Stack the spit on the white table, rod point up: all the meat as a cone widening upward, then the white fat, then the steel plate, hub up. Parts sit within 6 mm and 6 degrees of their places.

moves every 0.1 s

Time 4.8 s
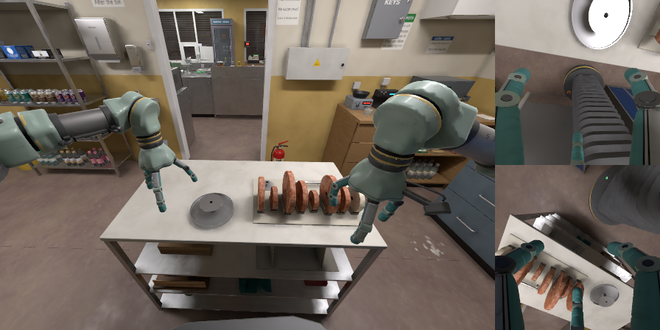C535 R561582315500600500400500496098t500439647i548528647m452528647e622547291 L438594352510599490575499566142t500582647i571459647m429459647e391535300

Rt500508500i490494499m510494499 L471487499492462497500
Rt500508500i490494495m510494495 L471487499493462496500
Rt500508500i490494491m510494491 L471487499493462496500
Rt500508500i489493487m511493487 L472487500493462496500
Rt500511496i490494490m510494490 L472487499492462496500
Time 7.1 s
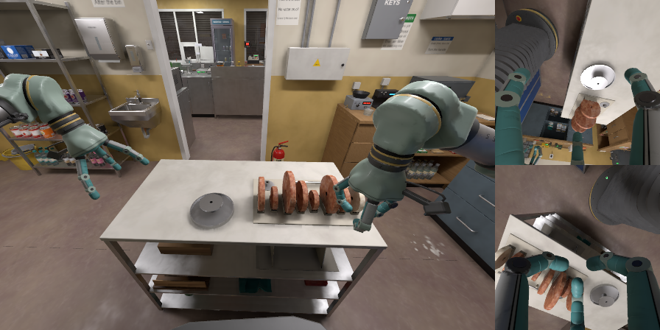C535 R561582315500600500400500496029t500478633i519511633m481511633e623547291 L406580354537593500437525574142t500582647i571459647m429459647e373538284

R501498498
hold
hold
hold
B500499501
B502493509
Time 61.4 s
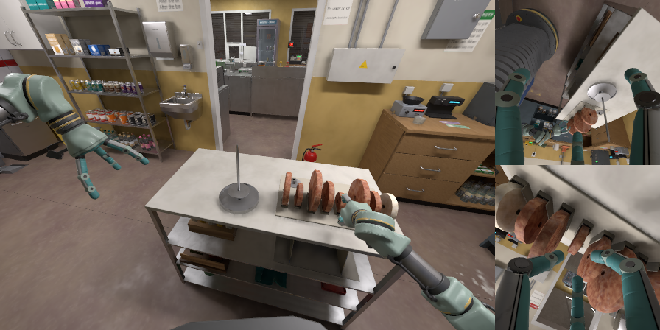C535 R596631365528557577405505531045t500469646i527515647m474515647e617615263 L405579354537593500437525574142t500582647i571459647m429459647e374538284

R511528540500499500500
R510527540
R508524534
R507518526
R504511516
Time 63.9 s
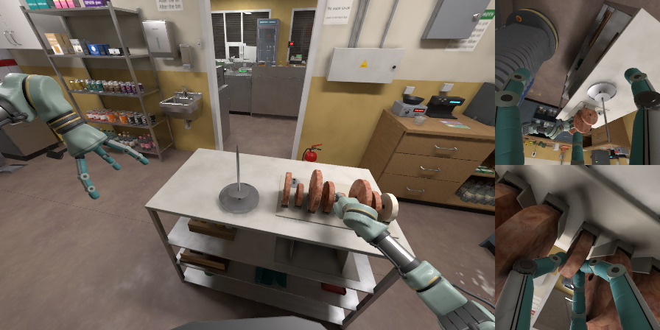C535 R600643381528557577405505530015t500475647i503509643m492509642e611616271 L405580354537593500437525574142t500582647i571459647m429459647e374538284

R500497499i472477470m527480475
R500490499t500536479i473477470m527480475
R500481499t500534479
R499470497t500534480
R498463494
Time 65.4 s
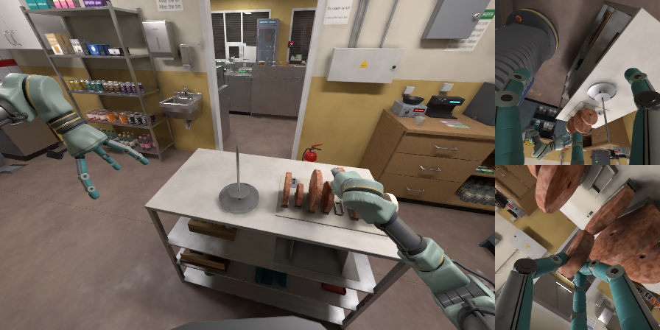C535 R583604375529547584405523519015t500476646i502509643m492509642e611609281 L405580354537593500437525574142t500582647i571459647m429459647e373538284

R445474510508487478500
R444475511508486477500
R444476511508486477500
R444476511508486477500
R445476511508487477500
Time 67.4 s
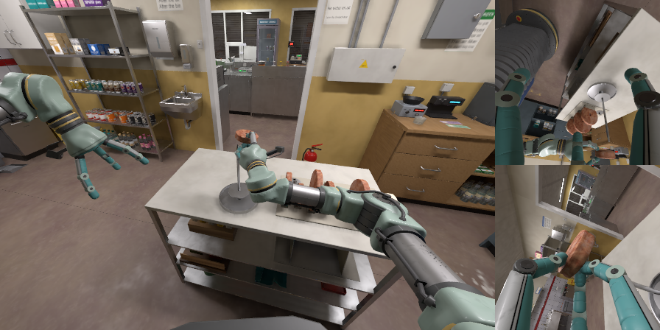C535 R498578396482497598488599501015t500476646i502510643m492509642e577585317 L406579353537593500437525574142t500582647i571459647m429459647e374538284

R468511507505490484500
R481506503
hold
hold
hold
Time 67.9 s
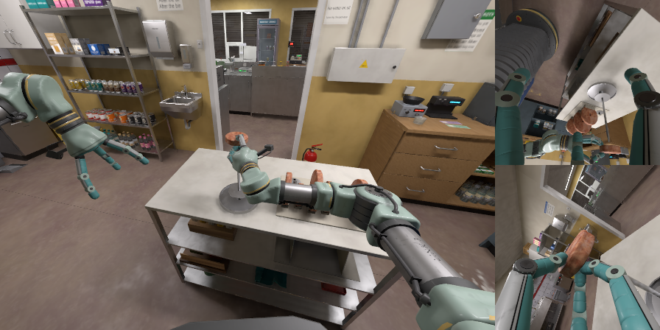C535 R491581398475496597499600503015t500476646i502510643m492509642e573581319 L406579353537593500437525574142t500582647i571459647m429459647e374538283

hold
hold
hold
R502498498
hold
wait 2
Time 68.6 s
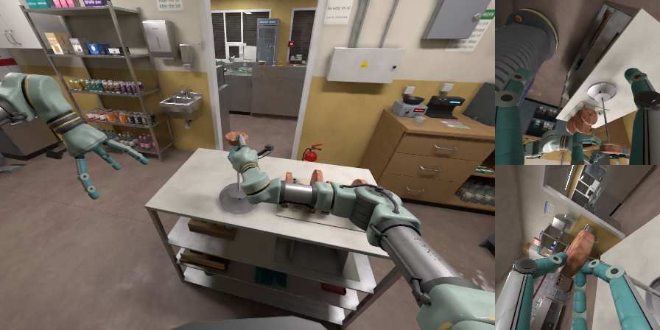C535 R492581398475497597499600503015t500476646i502510643m492509642e573581319 L406580353537593500437525574142t500582647i571459647m429459647e374538283

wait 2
R502504500500501497500
R503511502500501495500
R503518502500501494500
R502523501
R501528500
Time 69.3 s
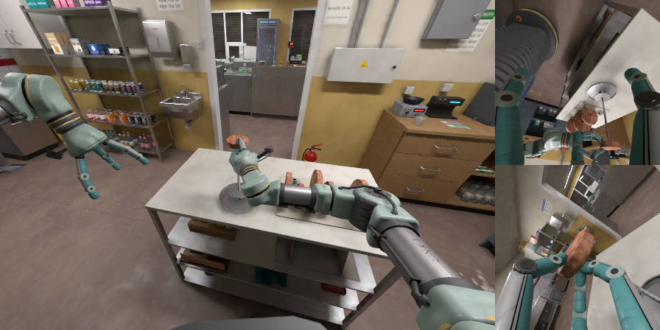C535 R492586399476498597504600503015t500476646i502510643m492509642e573582319 L406580353537593500437525574142t500582647i571459647m429459647e374538284

R501532499500500499500
R501538499
R501545499499500500500
R501552500499500500500
R501557500498500500500e488525492
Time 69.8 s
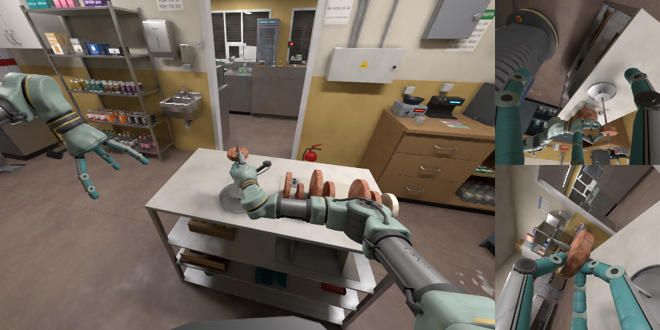C535 R492601399476499597505600502015t500476646i502510643m492509642e571590316 L406579353537593500437525574142t500582647i571459647m429459647e374538284

R501561500498500499500
R501562500498500499500
R501562500498500499500
R501560500498500500500
R501553499497500500500
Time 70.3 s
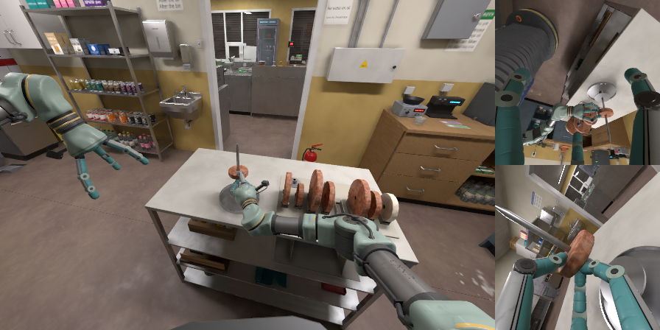C535 R492625400476502597506600499015t500476646i502510643m492509642e566601312 L406580353537593500437525574142t500582647i571459647m429459647e374538284

R501545499497500500500
R501534500497500499500
R501525501497500499500
R501515501497500499500
hold
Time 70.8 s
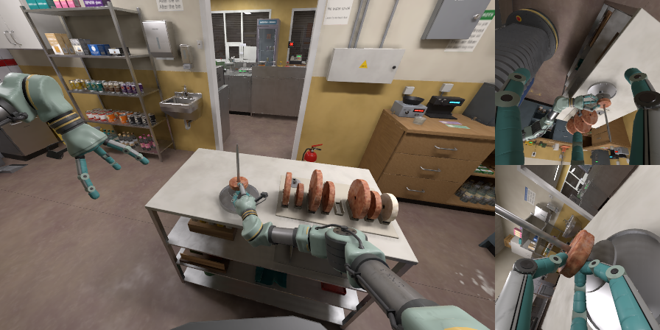C535 R492640400476506597507600496015t500476646i502510643m492509642e561607310 L406579354537593500437525574142t500582647i571459647m429459647e374538284

hold
hold
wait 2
R501498501t500518492i485487487m515489489
R501499500t500500501i499500500m501500500
Rt500498500i501501500m499501500
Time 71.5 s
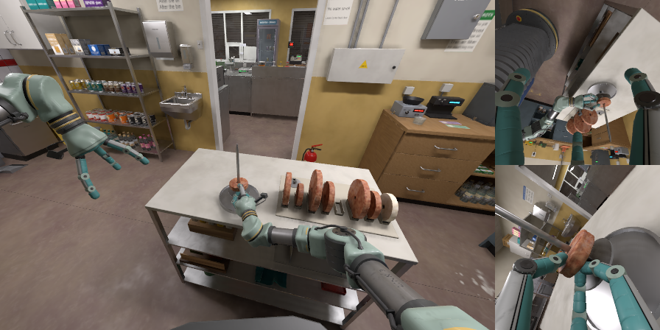C535 R492641400476507597507600495016t500475646i503510643m492510642e561607310 L406580354537593500437525574142t500582647i571459647m429459647e374538284

Rt500497500i502501500m498501500
R502498499t500497499i503501499m497501499
R502497498499500500500t500492500i512504501m489505502
R503497495494500498500i520507502m484506503e504490506
R503497493488500497500t500496500i524506503m481506504
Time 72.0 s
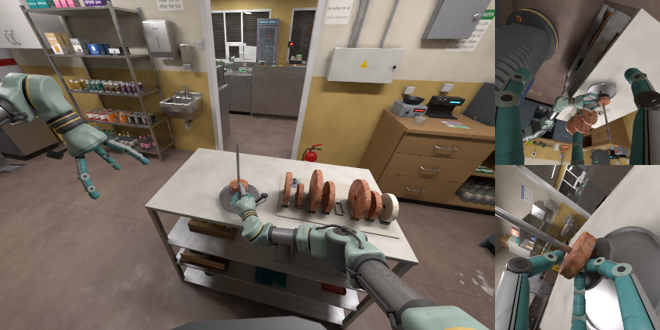C535 R492641399476508597507599493033t500467646i513515644m483514644e562607309 L406580353537593500437525574142t500582647i571459647m429459647e374538284

R504498489485500496500t500502500i521506502m484504503
R504501485486500496500i517503501m488502502
R505503482490500497500i511500501m497500501
R506503478i502497501m503499501
R508500473i494496501m506498500
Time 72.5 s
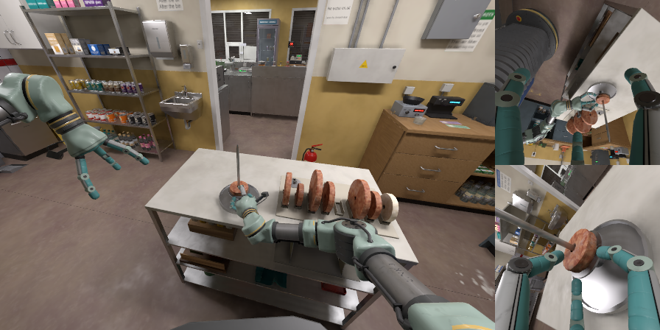C535 R493642394477525594512597478056t500469646i537519646m468517647e567602311 L406580353537593500437525574142t500582647i571459647m429459647e374538284

R509497469i491497500
R507496475
Ri496499500
hold
hold
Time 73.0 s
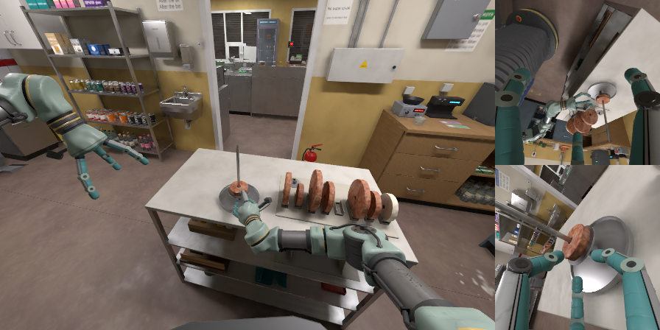C535 R495642387477525594512597477047t500469646i528516647m473515647e572605309 L406580353537593500437525574142t500582647i571459647m429459647e374538284

Ri499500500
hold
R503498498500501501500
R509496496499505507500
R517494494498510513500
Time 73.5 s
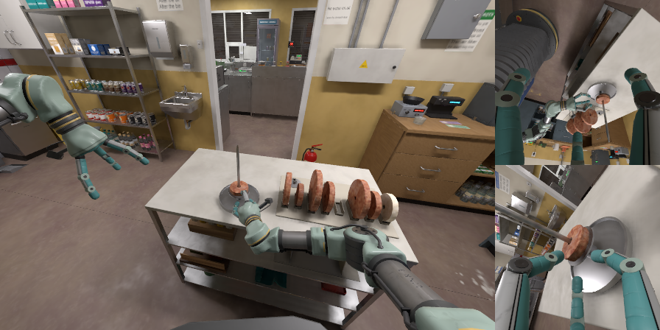C535 R496641386478525594508597476046t500469646i527516647m473515647e573605309 L406580353537593500437525574142t500582647i571459647m429459647e374538284

R524492492497514518500
R527490492496516520500
R528490492496516521500
R528490492496516522500
R529490492497517522500e507515486
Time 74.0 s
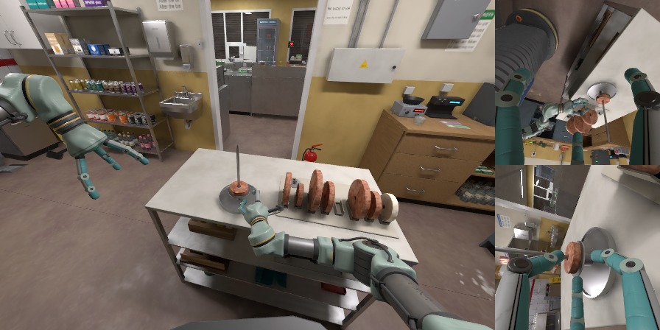C535 R506638383491526596478594473046t500469646i527516647m473515647e577612303 L406580353537593500437525574142t500582647i571459647m429459647e374538284

R528490492497517522500
R529490492496517521500
R529490492496517521500
R529489492496517521500
R528489492496517522500
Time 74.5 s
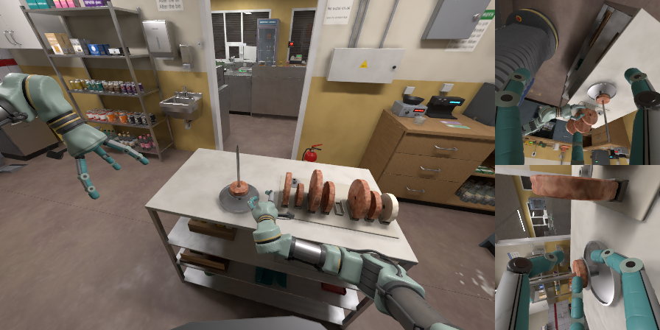C535 R517635381504530595446581477046t500469646i527516647m473515647e579617297 L406580353537593500437525574142t500582647i571459647m429459647e374538284

R528490492497517522500
R528490492496517522500
R528490492497517521500
R528489492496517521500
R529490492496517521500
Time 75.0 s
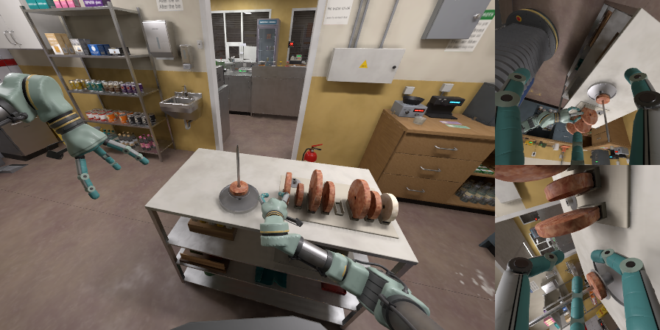C535 R528632378516537591422561488046t500469646i527516647m473515647e579623291 L406580354537593500437525574142t500582647i571459647m429459647e374538284

R529489492496517521500
R529490492496517521500e496509491
R529490492496517521500
R529489493496517521500
R529489493496517522500
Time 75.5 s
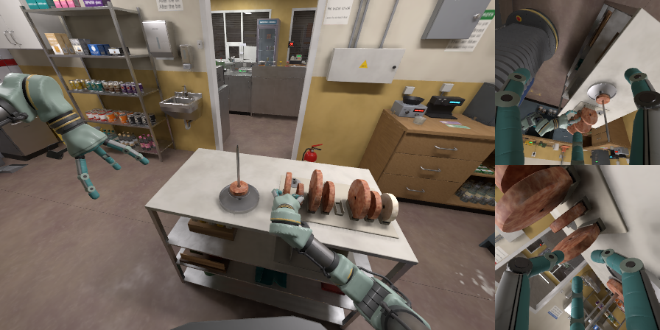C535 R539629375524548585407537505046t500469646i527516647m473515647e577627287 L406580354537593500437525574142t500582647i571459647m429459647e374538284

R529489493497517522500
R529490492497517522500
R529489492497517521500
R528490492496516520500
R521492494497512515500
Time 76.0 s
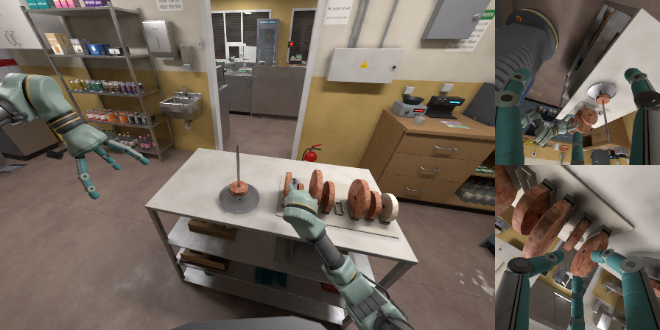C535 R550625372526559577404510525046t500469646i527516647m473515647e572631284 L406580354537593500437525574142t500582647i571459647m429459647e374538284

hold
hold
hold
hold
hold
R503507508
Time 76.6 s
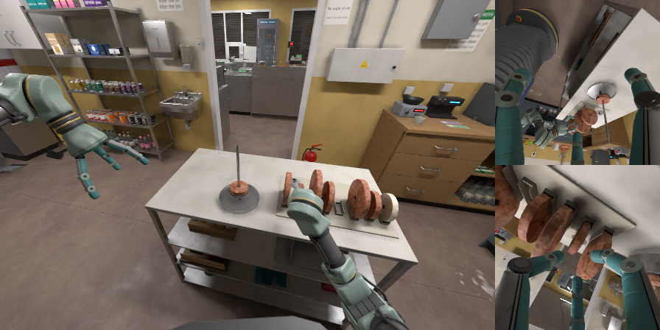C535 R552625372526561575405505529046t500469646i527516647m473515647e570632283 L406580354537593500437525574142t500582647i571459647m429459647e374538284

R506515518
R509524529500501500500
R511528535
R511530538
R510530538
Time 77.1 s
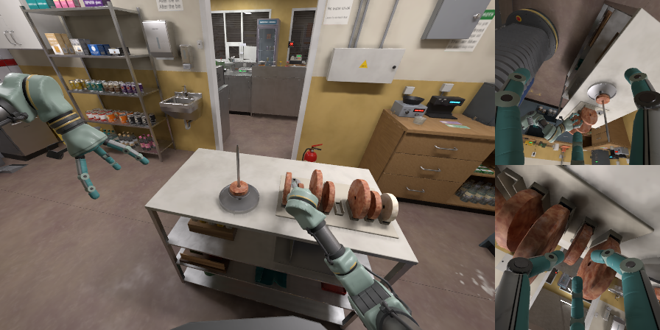C535 R555634383527561574405506530046t500469646i527516647m473515647e575628286 L406580354537593500437525574142t500582647i571459647m429459647e374538284

R509525533
R507520526
R506512516
hold
hold
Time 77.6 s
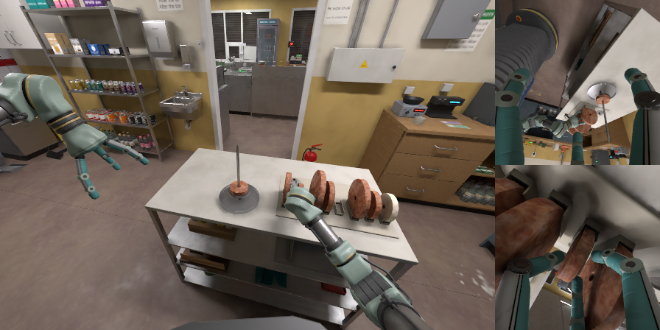C535 R557641392527561575405505530046t500469646i527516647m473515647e576625290 L406580353537593500437525574142t500582647i571459647m429459647e374538284

Rt500499501
hold
hold
Rt500505500i495497500m505498500
Rt500506500
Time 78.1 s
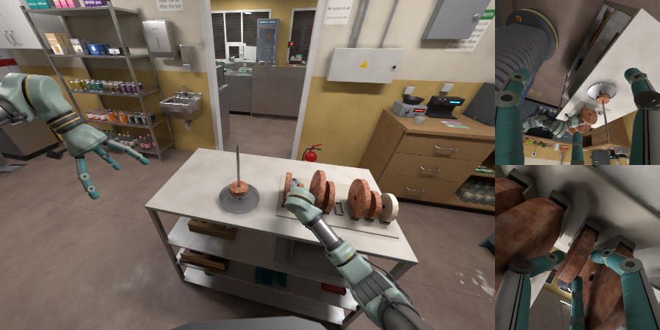C535 R557641392527561575405505530042t500471647i525515647m475514647e576625290 L406580353537593500437525574142t500582647i571459647m429459647e374538284

Rt500506500i495497500m505498500
Rt500506500i495497500m505497500
Rt500503500i495497500m504497500
Rt500500499i495497500m505497500
Rt500500499i494496499m500500499
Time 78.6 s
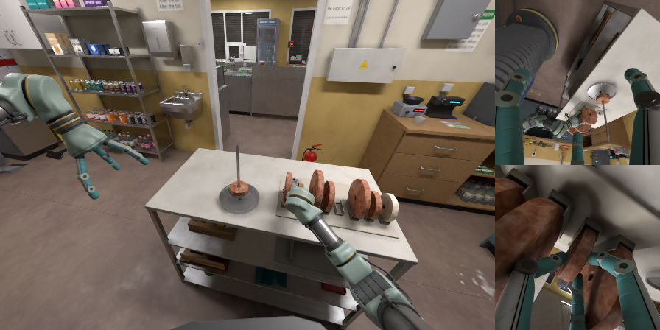C535 R557641392527561575405505530032t500474647i520512648m480512647e576625290 L406580353537593500437525574142t500582647i571459647m429459647e374538284

Ri494496499
Ri494496499
Ri495496499
Rt500507498i492494496m506496498
Rt500520491i477485485m522487488
Rt500532482i466478470m534480474
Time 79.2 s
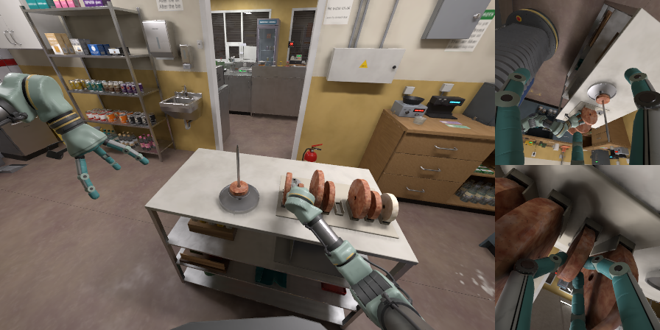C535 R557641392527561575405505530019t500475647i507510644m488510643e576625290 L406580353537593500437525574142t500582647i571459647m429459647e374538284

Rt500535478i467476467m533479472
R501494499t500537477i476476475m523480480
R501487500t500535479i474477472m525480477
R501477499
R500469497
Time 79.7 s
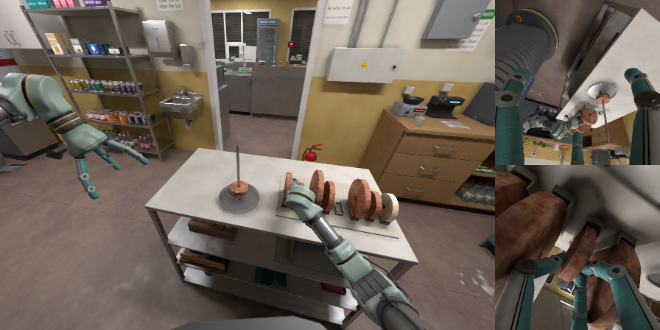C535 R557638392527561575405505530015t500477646i503510642m493510641e576624290 L406580353537593500437525574142t500582647i571459647m429459647e374538284

R498460492e497493509
R497453486
R496447482
R495444479501499499500
R493445480501498497500
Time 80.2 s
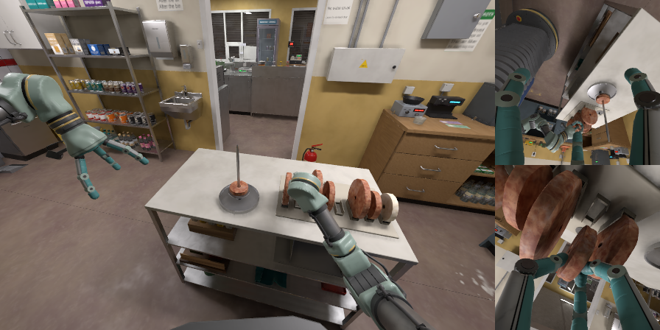C535 R555620387527561575405505529015t500477646i503510642m493510641e573623294 L405580353537593500437525574142t500582647i571459647m429459647e374538284

R491449482502497495500
R487455487503495491500
R485462492505493488500
R481469496506491484500
R479474500507489481500
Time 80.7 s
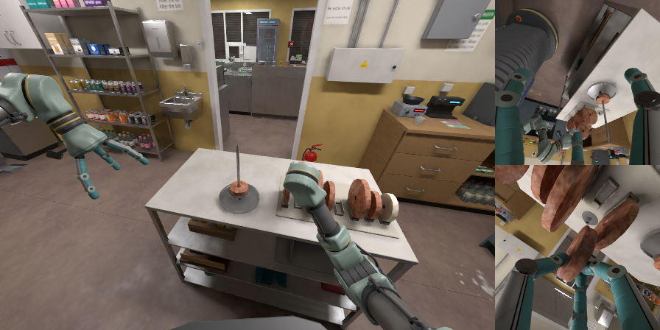C535 R549605383528553580404517522015t500477646i503510642m493510641e568620298 L406580353537593500437525574142t500582647i571459647m429459647e374538284

R478477502507488480500
R477480503507487479500
R476480504507487479500
R476481504508487478500
R476480504508487478500
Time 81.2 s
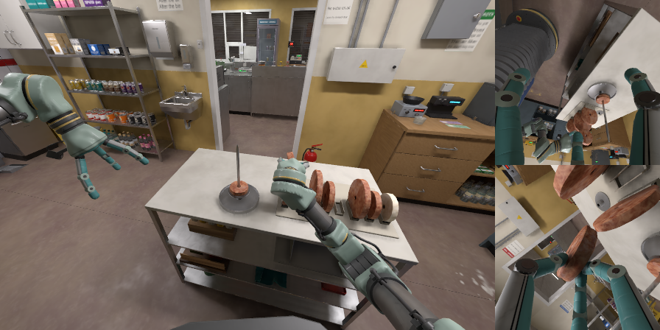C535 R540597386527538589410543509015t500477646i503510642m493510641e572615301 L406580353537593500437525574142t500582647i571459647m429459647e374538284

R476481504508487478500
R477480504508487479500e515477513
R477481504507487479500
R478480504507487479500
R477481504507487478500
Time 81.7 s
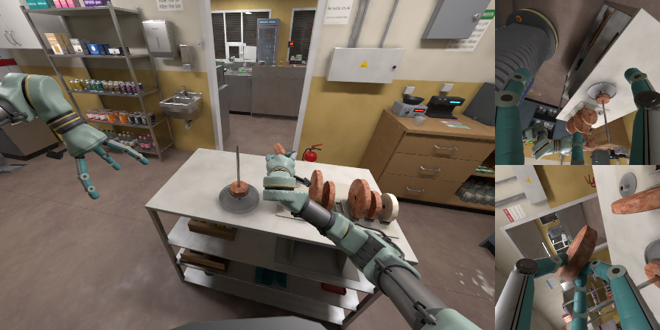C535 R530589388520523595425566500015t500477646i503510642m493510641e576607306 L406580353537593500437525574142t500582647i571459647m429459647e374538284

R477480504508486478500
R477481504508486478500
R477480504508486479500
R478480505508487479500
R477481505507487479500
